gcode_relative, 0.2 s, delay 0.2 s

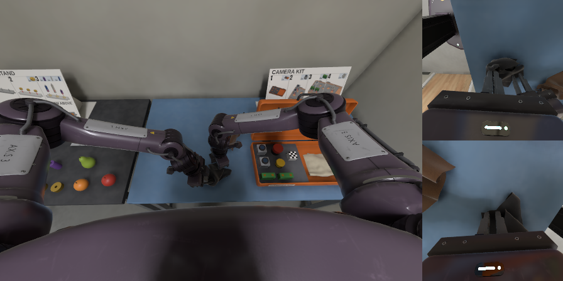R 412 -58 15, -9 -3 -100, -95 -31 10, 13. L 329 13 75, -3 -31 -95, 100 -10 0, 2. Base. Head -3 58. Camera 124 -3 729, 52 -3 -85, -5 -100 0

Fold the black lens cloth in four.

T1 G91 G1 X12.0 Y4.0 Z0.2 A0.0 B0.0 C0.0 S12.5
T2 G91 G1 X0.0 Y0.0 Z0.0 A0.0 B0.0 C0.0 S3.5
